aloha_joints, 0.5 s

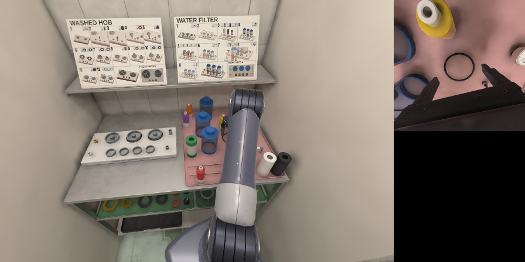R joints 36 63 52 0 65 -34, 545 -359 61, 0 0 -100, -4 -100 0, 105. Torso joints 509. Base. Camera 15 117 738, 64 -30 -70, -43 -90 0
[0.635, 1.101, 0.912, -0.006, 1.128, -0.595, 0.95, 0.509, 0.000, 0.000, 0.000]

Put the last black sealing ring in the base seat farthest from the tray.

[0.636, 1.121, 0.919, -0.007, 1.101, -0.595, 1.00, 0.509, 0.000, 0.000, 0.000]
